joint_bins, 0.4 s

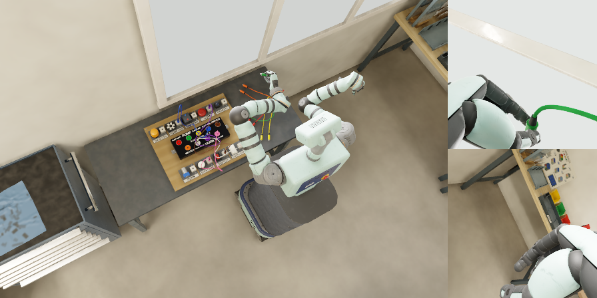R joints 69 5 65 133 -36 -122 8, 270 -521 1059, -25 -4 -97, 17 -99 0, 11, tips 13 23 104, 13 55 105, 5 37 62. L joints 122 35 -97 113 54 -107 131, 542 -48 1170, 82 8 -57, -57 32 -76, 1, tips 12 -30 104, 13 -49 105, 6 -38 52. Torso joints 243. Base. Camera -150 704 2694, 26 -22 -94, -47 -88 7

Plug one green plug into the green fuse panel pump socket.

127 127 128 128 128 129 129 33 128 128 128 128 128 128 128 128 128 140 140 143 127 86 131 148 1 128 128 128 128 128 128 128 128 128 129 128 128 128
